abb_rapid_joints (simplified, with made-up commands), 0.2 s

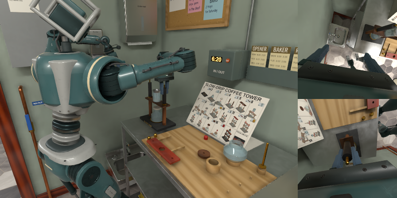R joints 103 37 -101 90 -80 87 165, 503 -180 243, -1 -1 -100, -92 40 0, 24. L joints 136 45 -130 97 -60 66 -164, 511 226 348, 24 -19 -95, -40 -91 8, 110. Torso joints 438. Base. Camera -385 -722 566, 76 56 -33, 59 -81 -2
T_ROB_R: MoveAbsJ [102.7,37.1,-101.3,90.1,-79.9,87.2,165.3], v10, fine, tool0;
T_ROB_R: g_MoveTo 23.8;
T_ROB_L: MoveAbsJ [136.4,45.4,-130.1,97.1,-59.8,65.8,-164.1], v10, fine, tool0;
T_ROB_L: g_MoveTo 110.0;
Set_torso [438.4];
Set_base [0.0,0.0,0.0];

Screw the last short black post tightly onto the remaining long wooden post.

T_ROB_R: MoveAbsJ [102.6,37.1,-101.2,89.8,-79.5,87.3,165.1], v10, fine, tool0;
T_ROB_R: g_MoveTo 34.8;
Set_base [0.1,0.2,0.0];
